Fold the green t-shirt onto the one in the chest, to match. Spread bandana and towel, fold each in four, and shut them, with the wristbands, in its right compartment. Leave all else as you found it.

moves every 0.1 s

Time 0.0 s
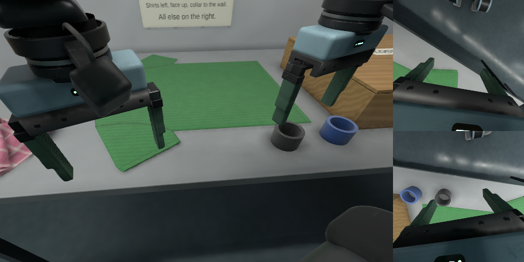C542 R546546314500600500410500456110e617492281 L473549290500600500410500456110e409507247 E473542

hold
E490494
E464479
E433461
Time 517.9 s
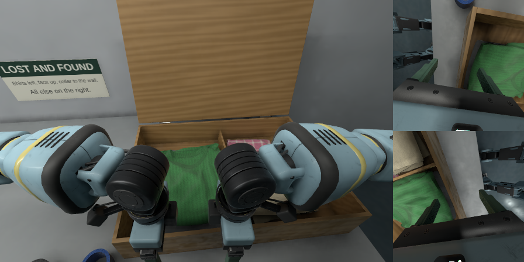C540 R517610290500600500500500400094e595555297 L480610288500600500500500600094e405555297 E500540

B497537507
B497538508
B497539508
B497539508
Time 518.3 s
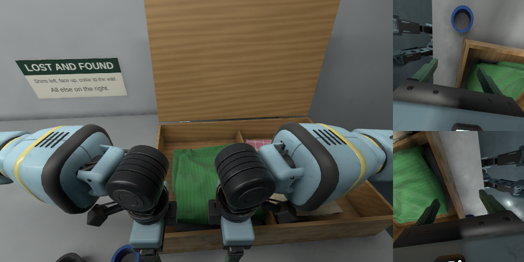C540 R517610290500600500500500400094e595555297 L480610288500600500500500600094e405555297 E500540

B497539507
B497539507
B496538507
B496537508
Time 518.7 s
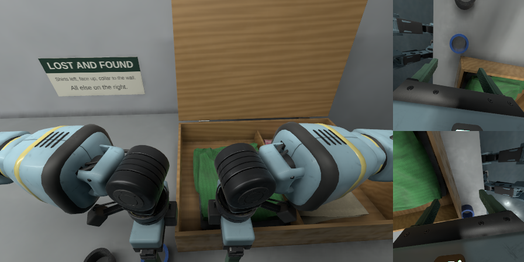C540 R517610290500600500500500400094e595555297 L480610288500600500500500600094e405555297 E500540

B497537508
B498536507
B497534506
B497532506
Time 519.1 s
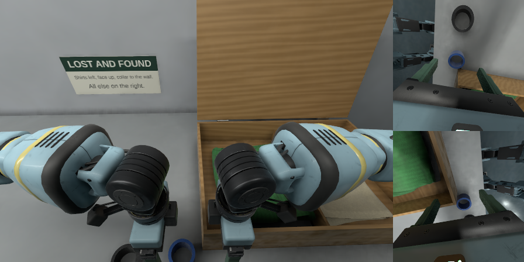C540 R517610290500600500500500400094e595555297 L480610288500600500500500600094e405555297 E500540

B497530506
B498528506
B498526505
B498524505
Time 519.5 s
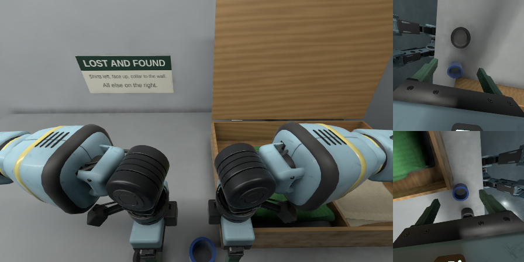C540 R517610290500600500500500400094e595555297 L480610288500600500500500600094e404555297 E500540

B498522504
B499519504
B499517503
B499514503
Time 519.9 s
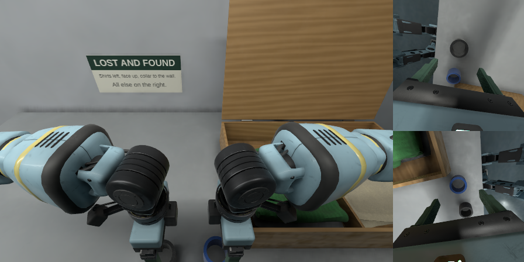C540 R517610290500600500500500400094e594555297 L480610288500600500500500600094e403555297 E500540

B499511502
B499507501
L501500500 B500504501
hold
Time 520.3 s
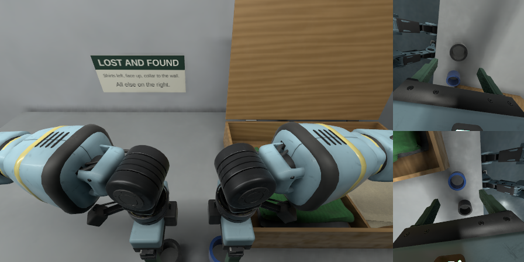C540 R517610290500600500500500400094e593555297 L480610288500600500500500600094e403555297 E500540

hold
hold
hold
hold
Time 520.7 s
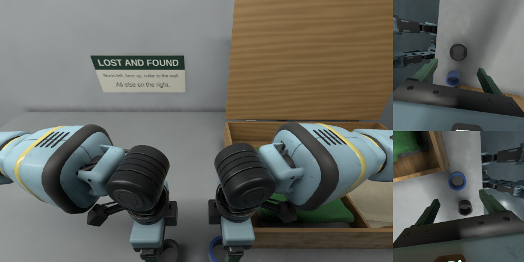C540 R517610290500600500500500400094e593555297 L480610288500600500500500600094e402555297 E500540

hold
R501513501 L500512500
R501525501 L501524500
R501530501 L501529500
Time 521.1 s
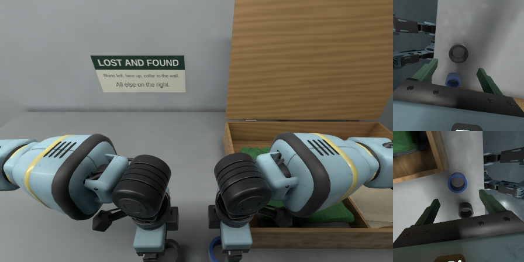C540 R517617290500600500500500400094e593558297 L480616288500600500500500600094e403558297 E500540

R502529501 L501528501
R502529501 L501529501500501500500
R501529501500501501500 L501529500
R501530501 L501528500
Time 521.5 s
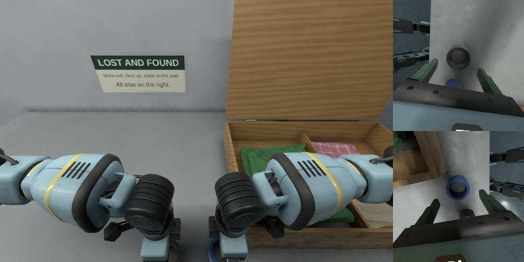C540 R518630291500600500499500400094e594566295 L481629289500600500501500600094e403565295 E500540

R502528501500500500497 L501527501500500500497
R501523501 L501523501
R500517500 L500518500
R500514500 L500515500501500500497e502504499
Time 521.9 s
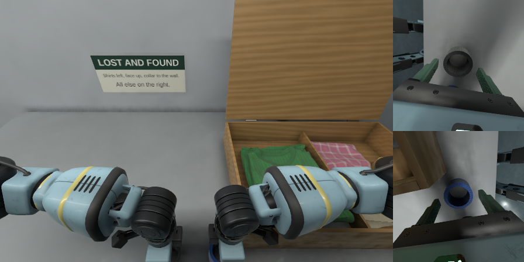C540 R519640291500600500499500400091e594571293 L481639289500600500501500600088e404571294 E500540

R499514500 L500515500
R499515500 L500515500500500500500
R500514500500500500497e499505500 L499514499
R500508500e500501500 L500508500
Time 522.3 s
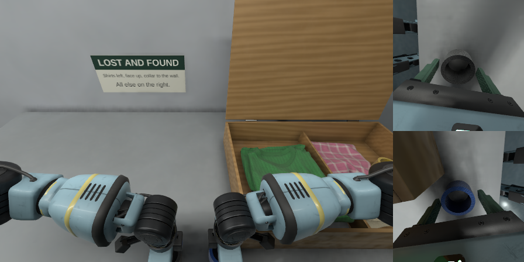C540 R518646291500600500499500400088e593574292 L481645288500600500501500600088e405574294 E500540

hold
hold
R500501499500500500497 L500501499500500500497
R500500500
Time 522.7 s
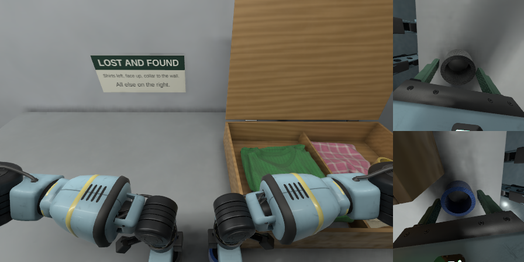C540 R518646291500600500499500400085e593574292 L481645289500600500501500600085e405574294 E500540

R500500500500500500497
L500499500500500500497
R500500500500501500497
L500500500500500500497
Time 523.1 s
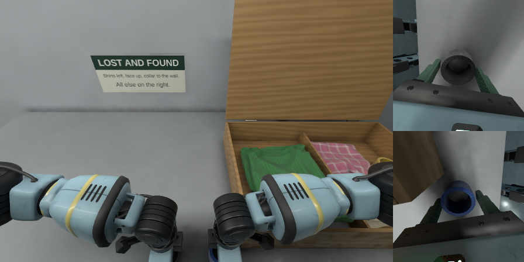C540 R518646291500600500498500400079e593574292 L481645289500600500501500600079e405574294 E500540

R500499500500500500497
L500500500500500500497
R500500500500500500497
L500500500500500500497
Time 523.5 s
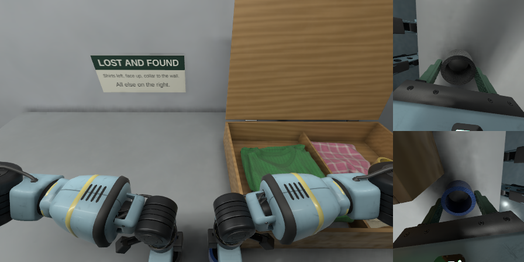C540 R518646291500600500499500400073e593574292 L481645289500600500501500600076e405574294 E500540

R500500500500500500497
L500500500500500500497
R500500500500500500497
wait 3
R501489500 L500489500
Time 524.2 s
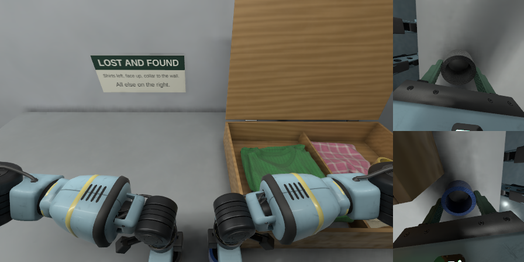C540 R518646291500600500499500400071e593574292 L481645289500600500501500600071e405574294 E500540

R501478500500499500500 L500478500
R501474500 L500474501
R501474500 L500474501
R500468501 L501467504
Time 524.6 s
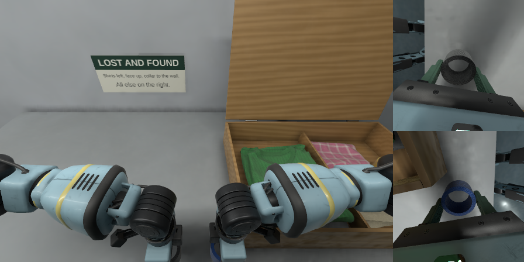C540 R519635291500600500499500400071e595569294 L481635289500600500501500600071e404569295 E500540

R500462502 L501461507
R501459501e501476505 L501459509
R501459501e500474505 L501459509e500474505
R500459501e499475504 L500459508e500473504
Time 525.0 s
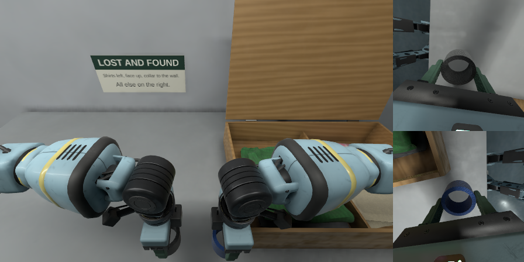C540 R519618292500600500499500400071e595559296 L481617292500600500501500600071e404559297 E500540

R500462502 L500461508
R500477501 L500476505
hold
R500500500
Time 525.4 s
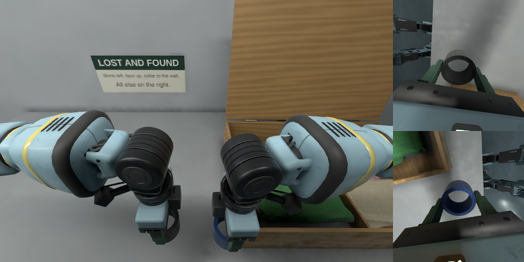C540 R518607292499600500499500400071e595553296 L481606294500600500501500600071e404552298 E500540

R500500500500500499500
hold
hold
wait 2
L501500501
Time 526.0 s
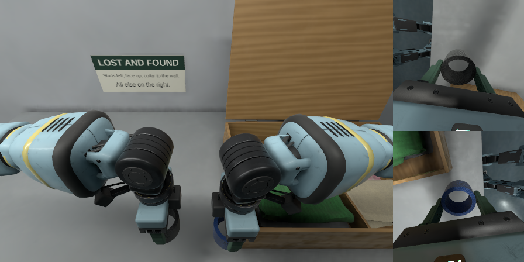C540 R518607292500600500499500400071e595553296 L481606294500600500501500600071e404552298 E500540

hold
hold
hold
B500499500
B501497499
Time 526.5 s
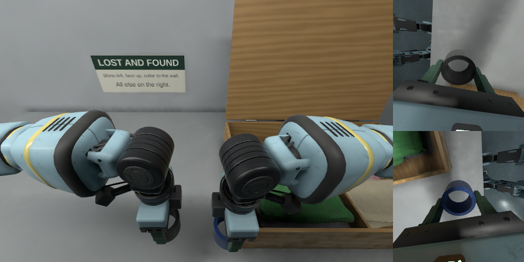C540 R519607292500600500499500400071e595553296 L482606295500600500501500600071e404552298 E500540

B502494499
B503491498
B504488498
B505486497
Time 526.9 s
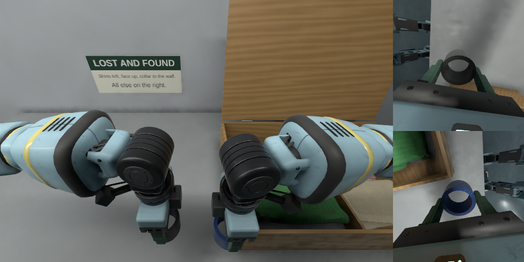C540 R519607292500600500499500400071e595553296 L482606295500600500501500600071e404552298 E500540

B505483497
B506480496
R501500500 B507477495
B508475495
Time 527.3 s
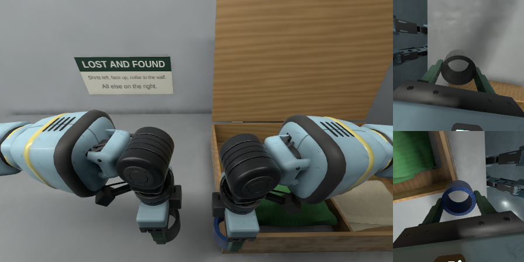C540 R519607292500600500499500400071e593553296 L482606295500600500501500600071e403552297 E500540

B509473495
B510471494
B510469493
B510467493
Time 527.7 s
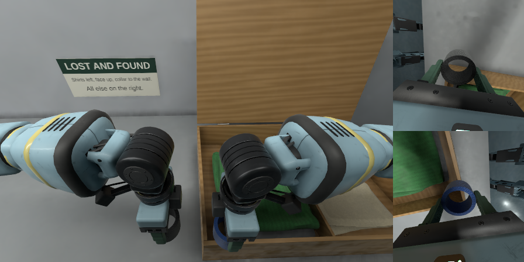C540 R519607292500600500499500400071e593553296 L482606295500600500501500600071e402552297 E500540

B511466493
B511464493
B512463493
B512462492
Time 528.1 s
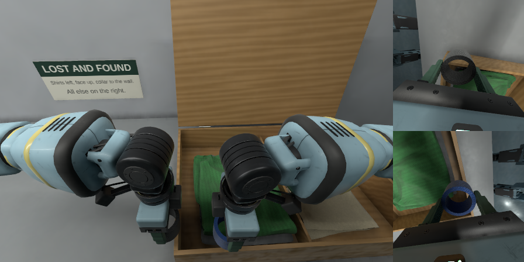C540 R519607292500600500499500400071e593553296 L482606295500600500501500600071e402552297 E500540

B512461492
B512461492
L500500500 B513461492
B513461492
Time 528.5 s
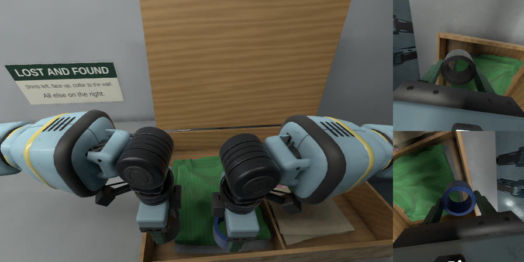C540 R519607292500600500499500400071e593553296 L482606295500600500501500600071e402552297 E500540

B512461492
B512462492
B512462493
B512463493
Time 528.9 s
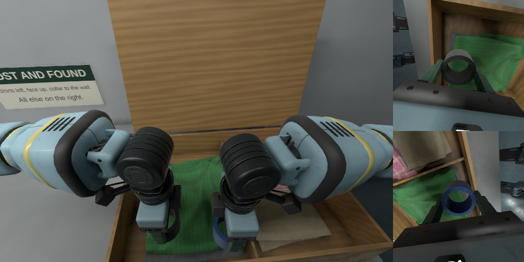C540 R519607292500600500499500400071e593553296 L482606295500600500501500600071e402552297 E500540

B511464493
B511466493
B511467493
B510469493
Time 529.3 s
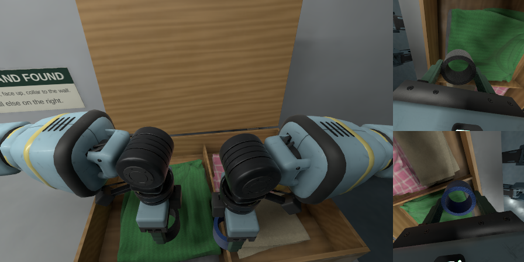C540 R518607292500600500499500400071e595553296 L482606295500600500501500600071e404552298 E500540

B509471494
B509473495
B508475495
B507478495
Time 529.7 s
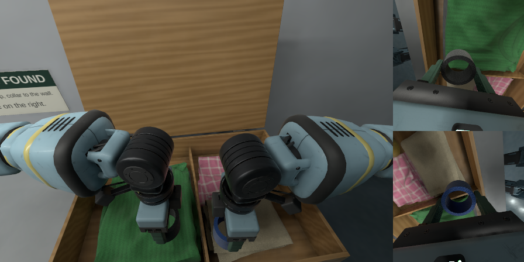C540 R518607292500600500499500400071e595553296 L482606295500600500501500600071e404552298 E500540

B506480496
B505483497
B505486497
B504489498
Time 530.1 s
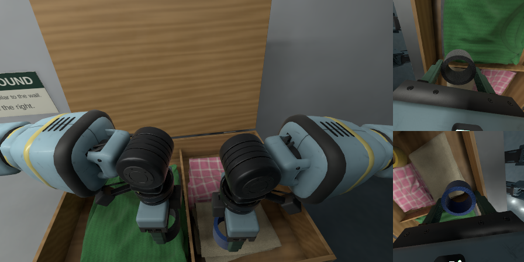C540 R518607292500600500499500400071e595553296 L481606295500600500501500600071e404552298 E500540

B503491498
B502494499
hold
hold
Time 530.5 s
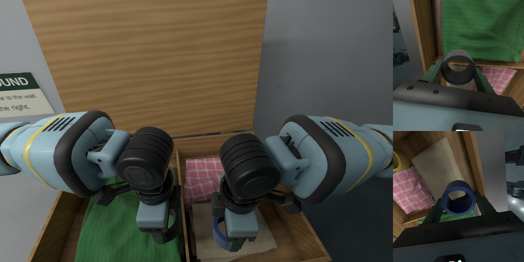C540 R518607292500600500499500400071e595553296 L481606295500600500501500600071e404552298 E500540

hold
hold
hold
R507501516501499500500 L506502511500499500500
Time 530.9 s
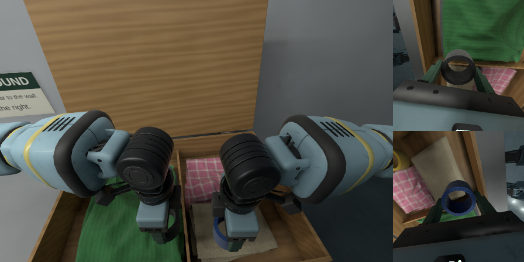C540 R519607293500600500500500400071e595553296 L482606295500600500501500600071e404552298 E500540

R513503532501498500500 L511503522501498500500
R515504539501498500500 L514504526
R515503539501498500500 L514504526502499500500
R515502538501498500500 L513504526502498499500
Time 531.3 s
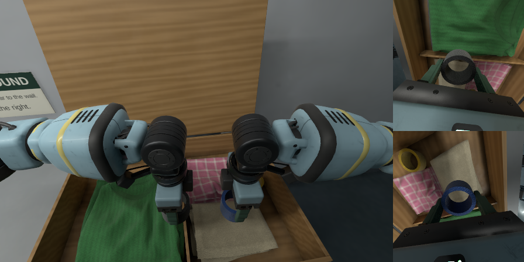C540 R526608309500600501503501400071e600553294 L488608306500600502499498600071e409553300 E500540

R515503537502498500500 L513503526501498499500
R514503537502497500500 L513503526501498499500
R515503538e504497498 L513504526502498500500
R515503538502498501500e502497499 L513504526502498500500
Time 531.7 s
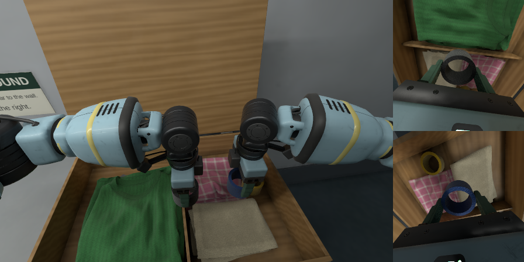C540 R533610326500600503506503400071e603553293 L494610318500600504495496600071e416554302 E500540

R515503538502498501500e500499500 L514504525
R515503538502498500500 L513504525501498499500
R514503538502497500500 L513503526502498499500
R514503538 L513503526502498500500
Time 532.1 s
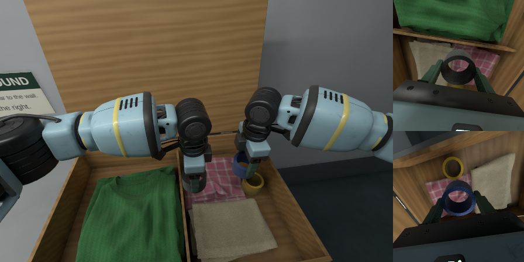C540 R540612343499600505510505401071e602553293 L500611329501600505493495600071e424555303 E500540

R515503538502498500500 L513504525502498500500
R515503538502498500500 L513504525502498499500
R514503537502498500500 L513504526e521498502
R514503538502498500500 L513503526501498500500
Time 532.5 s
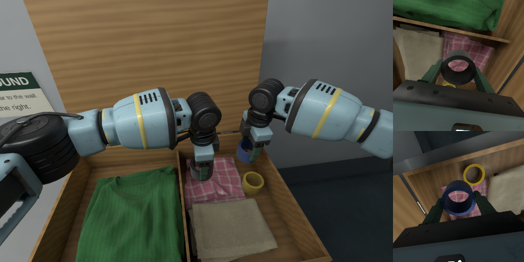C540 R547613359499600507513507401071e597554295 L506613340502600507490493599071e433555304 E500540

R514504536502498500500 L512504524502498500500
R508512524501498500500e484502506 L508512516
R503521512500499500500 L504520507500500500500
R500525506499500500500 L502523503
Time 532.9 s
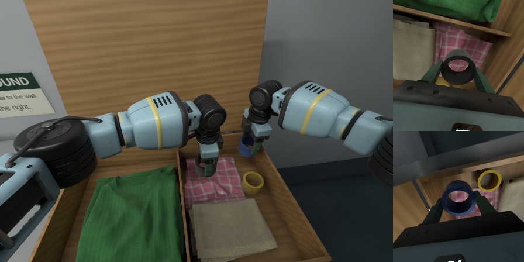C540 R550618368499600508515508401071e590556298 L509618346501600508489493599071e441557304 E500540

R500526505 L501522503
R500525506499500500500 L502522503
R501526505 L502523503
R501525505499500500500 L501523503499500500500
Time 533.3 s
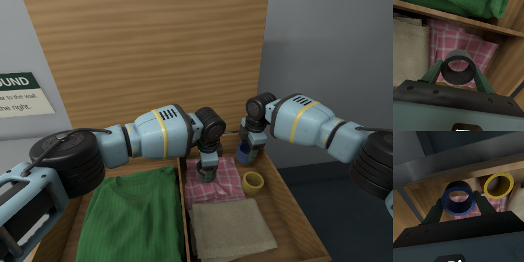C540 R551630370499600506515506401071e585562299 L510628348501600508489493599071e444563303 E500540

R501524505 L501521503
R500519504 L501517501
R500514501499501499500 L500513500
R500511500 L500511500
